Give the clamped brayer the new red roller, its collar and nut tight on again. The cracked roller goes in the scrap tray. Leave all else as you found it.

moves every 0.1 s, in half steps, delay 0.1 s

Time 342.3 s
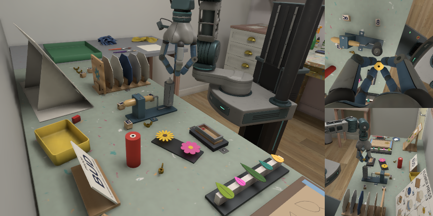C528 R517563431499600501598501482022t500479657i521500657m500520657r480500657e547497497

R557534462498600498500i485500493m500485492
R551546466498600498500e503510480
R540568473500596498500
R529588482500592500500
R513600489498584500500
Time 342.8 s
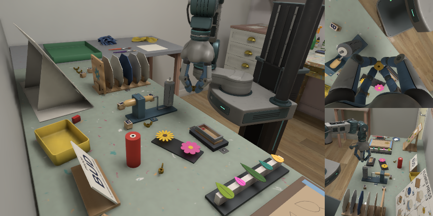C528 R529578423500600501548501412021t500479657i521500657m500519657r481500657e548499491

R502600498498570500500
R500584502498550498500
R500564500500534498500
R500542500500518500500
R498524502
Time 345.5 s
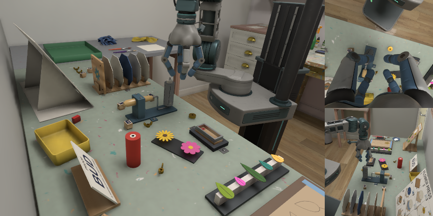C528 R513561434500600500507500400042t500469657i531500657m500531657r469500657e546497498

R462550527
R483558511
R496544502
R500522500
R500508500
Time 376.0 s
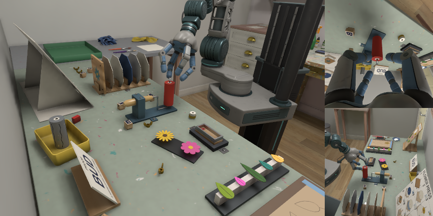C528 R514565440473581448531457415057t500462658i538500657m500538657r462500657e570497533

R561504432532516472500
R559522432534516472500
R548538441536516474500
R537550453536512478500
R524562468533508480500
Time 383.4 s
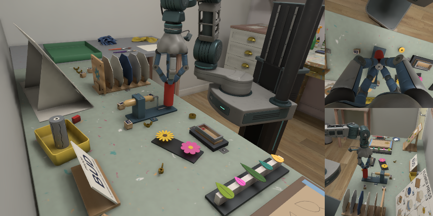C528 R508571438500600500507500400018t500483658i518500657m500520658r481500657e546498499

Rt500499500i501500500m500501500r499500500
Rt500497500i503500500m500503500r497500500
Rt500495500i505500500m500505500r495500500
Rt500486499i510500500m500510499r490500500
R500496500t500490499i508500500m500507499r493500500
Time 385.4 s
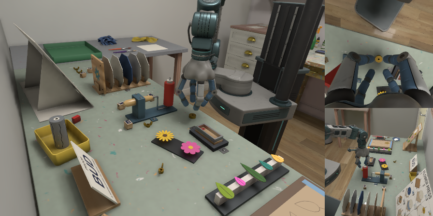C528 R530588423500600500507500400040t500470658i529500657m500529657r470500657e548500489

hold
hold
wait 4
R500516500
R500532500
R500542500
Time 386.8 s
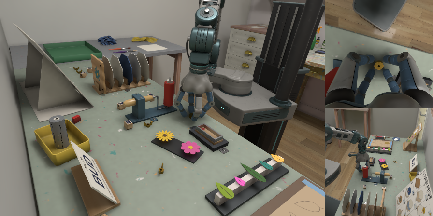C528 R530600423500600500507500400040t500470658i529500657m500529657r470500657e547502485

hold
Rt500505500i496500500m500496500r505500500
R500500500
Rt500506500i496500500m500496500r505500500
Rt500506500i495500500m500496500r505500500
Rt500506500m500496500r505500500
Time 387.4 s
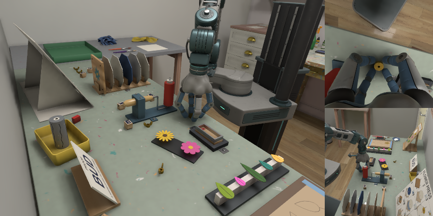C528 R530600423500600500507500400030t500476658i525500657m500525657r475500657e547502485

Rt500506500i495500500m500496500r505500500
Rt500503500i495500500m500496500r505500500
Rt500500499i498500500m500501500r500500499
Rt500505497i495500497m500494497r506500497
Rt500509496i491500495m500489495r511500495
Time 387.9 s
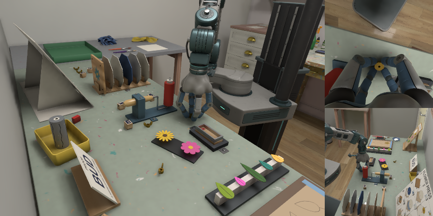C528 R530600423500600500507500400025t500480658i521500658m500523658r478500658e547502485

R500498500500498500500t500511495i487500493m500485493r515500493
R500482500500496500500t500509496
R500462500500494500500
R500440500500482500500
R498422500502468500500
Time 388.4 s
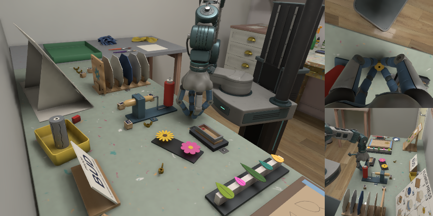C528 R530594423500600500511500401021t500482657i520500657m500522657r480500657e548501488

R494408504502456500500
R489406507500446500500
R477410516500430500500
R464422524502418500500
R454440529502412500500
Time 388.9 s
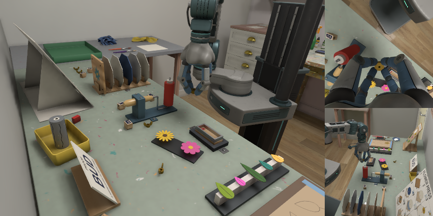C528 R526570425500600500558500419021t500482657i520500657m500522657r480500657e548498495

R450458532500410500500
R445472538500410500500
R443480538500410502500
R447488534500414502500
R456496529502422500500
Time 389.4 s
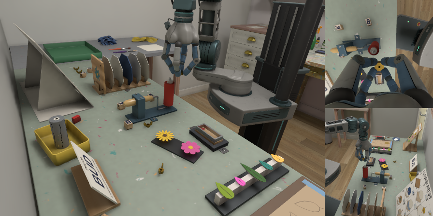C528 R512561435500600499599500488021t500482657i520500657m500522657r480500657e546497499

R475514518502448500500
R492528505500474502500
R502522500
R502506500500498500500
R500500500
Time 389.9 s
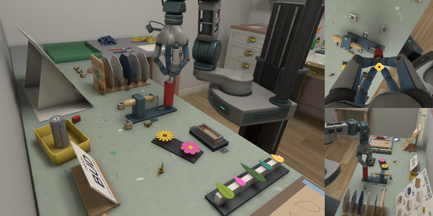C528 R508565438500600500598500521021t500482657i520500657m500522657r480500657e546497499

hold
hold
R498506500
R496512498
R496512500
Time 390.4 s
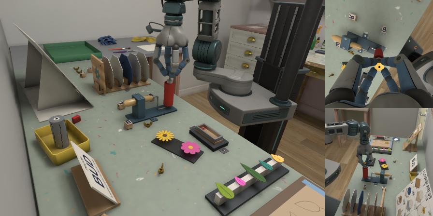C528 R507566438500600500598500521021t500482657i520500657m500522657r480500657e546498499

R498510500
R500510500
R500510500
R502506500
R500502500
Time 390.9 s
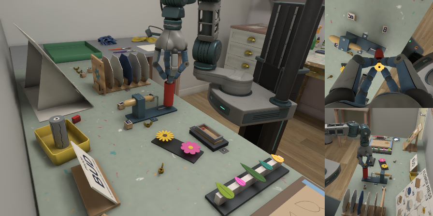C528 R507568438500600500598500521021t500482657i520500657m500522657r480500657e545498499

hold
hold
R500502500500514500500i488501495m499486494r514501494
R500502500500534500500
R500502502500570500500
R500502502500602500500e500506504
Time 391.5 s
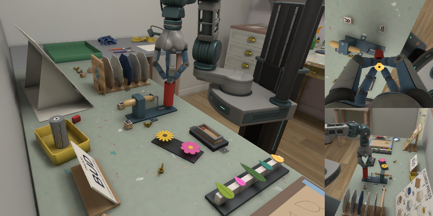C528 R507568438500600500600500495021t500482657i520500657m500522657r480500657e546497499

R502502502500618500500i488501494m499486493r514501493
R502502502500622500500i488501494m499486493r514501493
R502502502502622500500
R502502502500622500500i488501494m499486493r514501493
R502502500500622498500i488501495m499486494r514501493
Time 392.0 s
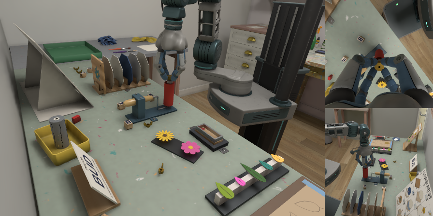C528 R508568438499600500540500408021t500482657i520500657m500522657r480500657e546498499

R502502500500620498500i488501495m499486494r514501493
R502502500500620500500t500508497i488501495m499486494r514501493
R502502500500620500500i488501494m499486493r514501493
R502502498500620500500i488501494m499486493r514501493
R502502498500622498500i488501494m499486493r514501493e496506500
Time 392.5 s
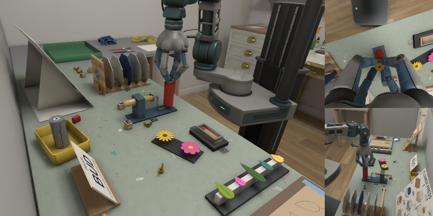C528 R508568438500600500435500424021t500482657i520500657m500522657r480500657e546498499

R502502498500622500500i488501494m499486494r514501493
R500502498500620500500i488501494m499486494r514501493
R500502498500620500500i488501494m499486494r514501493
R500500498498620500500i488501494m499486493r514501493
R500502498498620500500i488501494m499486493r514501493
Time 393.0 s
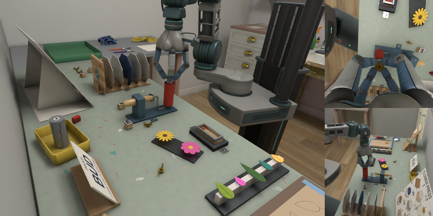C528 R508568438500600500403500525021t500482658i520500657m500522657r480500657e546498499

R498502498500620500500i488501494m499486493r514501493
R498500498500620500500i488501494m499486494r514501493
R498500500500620500500i488501494m499486494r514501493
R498502500500622500500i488501495m499486494r514501493
R498502500500614500500i488501495m499486494r514501494e498506502
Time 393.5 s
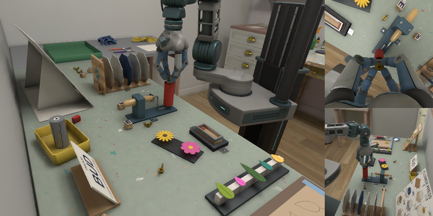C528 R508568437500600500469500595021t500482658i520500657m500522657r480500657e546498499

R498500500500572500500i488501494m499486493r514501493
Ri488501494m498486493r514501493
Ri488501494m498486494r514501493
Ri488501495m498486494r514501493
Rt500506497i491501496m499490495r511501495
Rt500502499i497500499m500496499r504500499
R500502502t500499500i501500500m500501500r499500500
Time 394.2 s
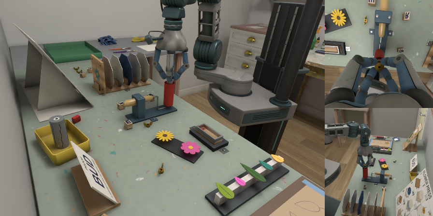C528 R508568437500600500511500599023t500481658i521500657m500523657r479500658e545499499

R500502502500498500500t500497500i503500500m500503500r497500500
R500502502500494500500t500495500i505500500m500505500r495500500
R500502502500488500500t500493500i506500500m500506500r494500500
R502500502500476500500i503500500m500502500r497500500
R502498500500438500500t500498500m500499500
R500500500500400500500
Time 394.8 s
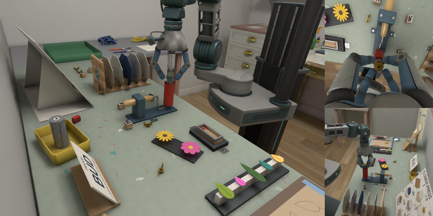C528 R508568438500600500487500599035t500473658i526500657m500527657r473500658e546498499

R500500500500384500500
R500500500500380500500
R500500500500378500500
R500500500500378500500
R500500500500378500500
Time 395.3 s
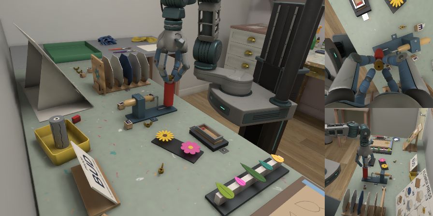C528 R508569438500600500405500533034t500474658i526500657m500526657r473500658e546498499

R500500500500380500500
R500500500500380500500
R500500500500378500500
R500500500500378500500
R500500500500380500500
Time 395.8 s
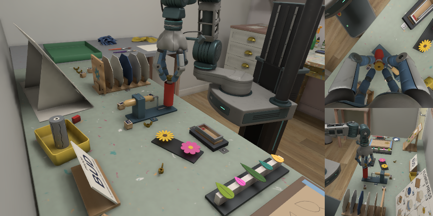C528 R508569438500600500430500429034t500474658i526500657m500526657r473500658e546498499

R500500500500380500500
R500500500500378500500
R500500500500378500500
R500500500500380502500
R500500500500380502500
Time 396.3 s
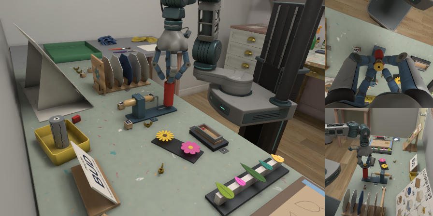C528 R508569438500600500533500406034t500474658i526500657m500526657r473500658e546498499

R500500500500378500500
R500500500502378500500
R500500500500380502500
R500500498500380500500e500506504
R500500500500386500500
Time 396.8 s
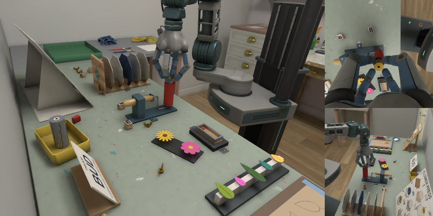C528 R508569438500600500598500478034t500474658i526500657m500526657r473500658e546497499

R500502500500428500500
R500502500500474500500
hold
R500498502
Rt500506500i496500501m500496501r505500500
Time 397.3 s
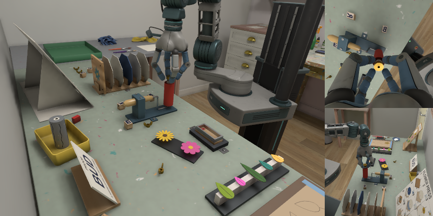C528 R508569438500600500598500521034t500474658i526500657m500526657r473500658e546498499

hold
R500500500500504500500t500506500i495500500m500495500r505500500
R500500500500512500500t500501500i494500500m500494500r505500500
R500500500500526500500i494500500m500494500r501500500
R500500500500564500500t500505498i495500498m500495498r505500498
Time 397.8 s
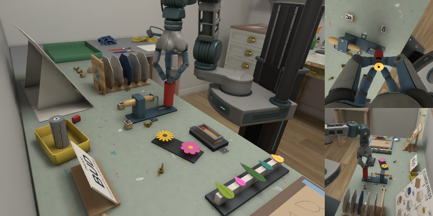C528 R508569438500600500599500515024t500478658i521500658m500521658r478500658e546498499

R500502500500600500500t500512495i487500493m500487493r514500493
R500502500500618500500t500517492i479500488m500478487r523500488
R500500500500622500500t500517491i477500486m500476485r525500486
R500500500500622500500i478500487m500476486
R500500500500620500500
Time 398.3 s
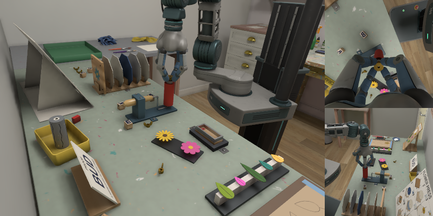C528 R508569438500600500561500421020t500481657i519500657m500520657r480500657e546498499

R500498500500620500500
R500498500500622500500e496506498
R500500500500622500500
R500500500500622500500
R500500500500622498500
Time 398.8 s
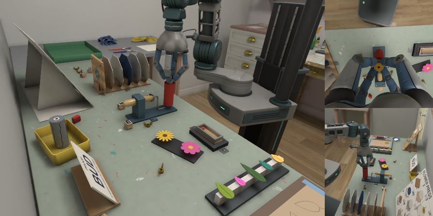C528 R508569438500600501455500411020t500481657i519500657m500520657r480500657e546498499

R500498502500620500500
R500500502500620500500
R500500502498622500500
R500498502498622500500
R500500502500622500500
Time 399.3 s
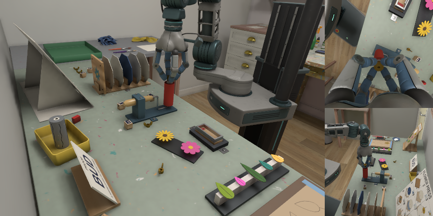C528 R508569438500600500400500502020t500481657i519500657m500520657r480500657e546498499

R500500502500622500500
R500500502500622500500
R500500502500622500500e500504504
R502500502500620500500
R502500502500620500500
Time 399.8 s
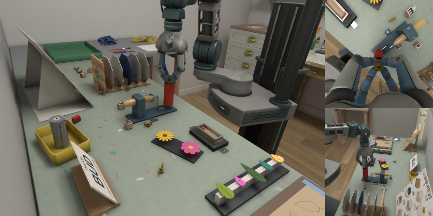C528 R508569438500600500458500591020t500481657i519500657m500520657r480500657e546498499

R502500502500614500500
R502498502500572500500
R502500502500526500500
R502500500500504500500
hold
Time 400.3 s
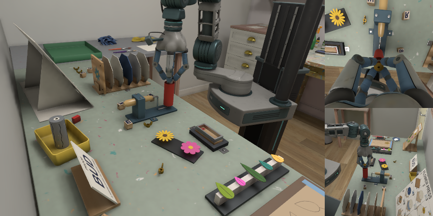C528 R508569438500600500512500599020t500481657i519500657m500520657r480500657e546498499

hold
Rt500512494i483500491m499482490r518500491
Rt500504498i494500497m500494497r506500497
R502498500500496500500t500499500i501500500m500501500r499500500
R502500500500492500500t500497500i503500500m500503500r497500500
R500500500500486500500t500496500i504500500m500505500r495500500
R500500500500476500500t500495500i505500500m500505500r495500500
R500500500500438500500r497500500
